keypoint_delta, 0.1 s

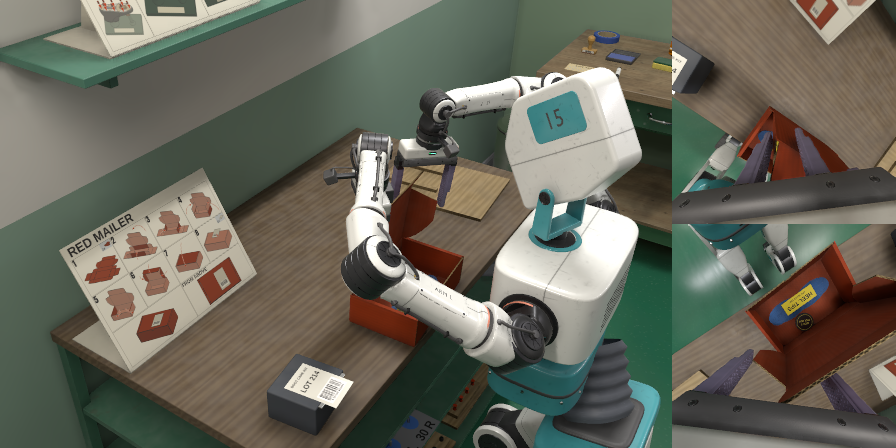R 191 892 1457, -10 99 7, -96 -8 -27, 110. L 63 891 1284, -3 98 18, -25 -18 95, 42. Base. Camera 1106, 0 55 84, 100 0 0

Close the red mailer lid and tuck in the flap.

R496500489495501494502499503 L501500501501501498499500506 B500500500
